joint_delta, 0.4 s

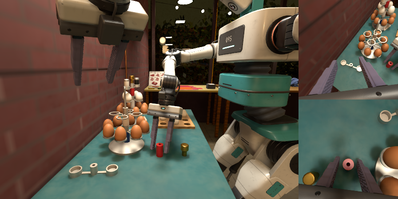R joints 82 -4 -110 77 -104 51 25, 448 152 32, 16 30 -94, 89 -46 0, 47. L joints 88 61 -73 66 -61 76 -54, 608 347 316, 38 -60 -71, -84 -54 0, 59. Torso joints 292. Base. Camera 483 698 339, 1 -98 -21, -100 0 -1

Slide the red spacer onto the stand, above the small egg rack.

R492498495493493493499460 B500500500
